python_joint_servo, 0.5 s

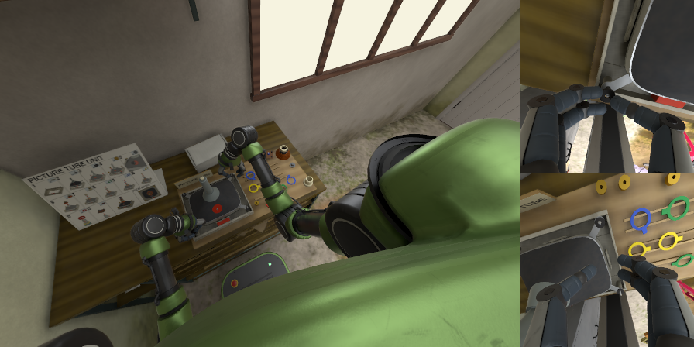R joints -7 13 109 40 -105 123, 520 -98 960, 0 0 -100, -17 -99 0, 29, tips 0 -24 145, 12 23 147, -12 22 147. L joints -1 -14 125 40 -99 112, 372 148 878, -1 0 -100, 19 -98 0, 7, tips 0 13 130, 12 -14 132, -12 -8 130. Torso joints 649. Base. Camera 94 -30 1640, 47 -23 -85, -43 -90 0
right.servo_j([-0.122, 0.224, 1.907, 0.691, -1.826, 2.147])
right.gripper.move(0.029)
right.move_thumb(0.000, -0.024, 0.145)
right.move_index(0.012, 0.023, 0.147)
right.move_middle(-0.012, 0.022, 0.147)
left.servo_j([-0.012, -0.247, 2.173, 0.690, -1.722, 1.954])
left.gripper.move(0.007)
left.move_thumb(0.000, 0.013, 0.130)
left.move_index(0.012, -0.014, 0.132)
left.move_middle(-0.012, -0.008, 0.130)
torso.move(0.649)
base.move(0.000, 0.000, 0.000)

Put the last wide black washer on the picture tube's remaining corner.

right.gripper.move(0.030)
right.move_middle(-0.012, 0.023, 0.147)
left.servo_j([-0.013, -0.253, 2.173, 0.689, -1.717, 1.952])
left.gripper.move(0.000)
left.move_thumb(0.000, 0.010, 0.128)
left.move_index(0.012, -0.010, 0.129)
left.move_middle(-0.012, -0.007, 0.130)
